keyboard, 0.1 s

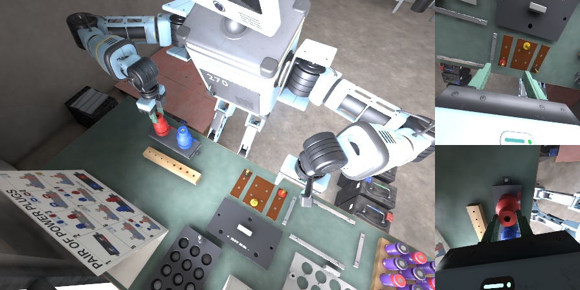R -215 632 527, 1 100 0, 35 0 94, 35. L 236 581 221, -1 100 1, -86 -2 51, 68. Base. Camera 754, 3 85 53, 100 -3 0

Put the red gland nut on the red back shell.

R> x5
